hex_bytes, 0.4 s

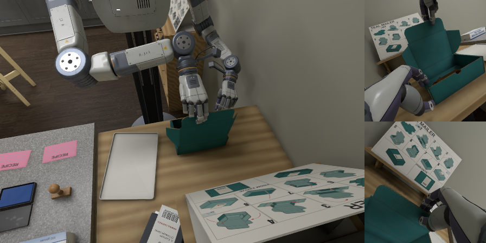R 61 496 380, 7 96 -27, 23 -28 -93, 12, tips 15 34 125, 24 62 125, 7 59 125, -10 41 66, -21 39 59. L 175 679 561, -31 83 -46, -5 46 88, 41, tips 15 -19 125, 24 -74 126, 6 -75 126, -10 -41 66, -21 -39 60. Base. Camera 747, 1 81 59, 100 -2 0

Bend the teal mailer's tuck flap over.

8047E683664D7F57FEFFF8068558028017B18028007B2802800800800800800800800800800800800800BB8800800800800800800800800800800800800800800800800800800
